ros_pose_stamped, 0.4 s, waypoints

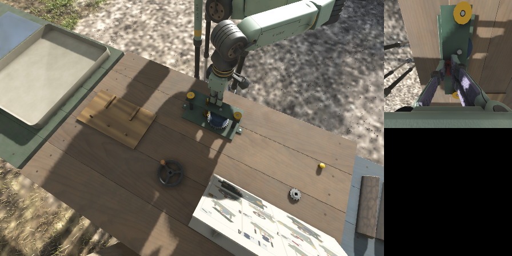R 609 83 938, 0 0 -100, 98 -20 0, 11. Base. Camera 989 116 1496, -39 -14 -91, -29 96 -2
pose: {position: {x: 0.6091, y: 0.0832, z: 0.9385}, orientation: {x: -0.776, y: -0.631, z: 0.000, w: 0.001}}
gripper: {position: 0.0114}
base: {forward: 0.0000, left: 0.0000, turn_left: 0.000}

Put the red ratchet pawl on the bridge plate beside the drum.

pose: {position: {x: 0.6100, y: 0.0837, z: 0.9325}, orientation: {x: -0.776, y: -0.631, z: -0.001, w: 0.001}}
gripper: {position: 0.0000}
base: {forward: -0.0001, left: 0.0000, turn_left: 0.000}
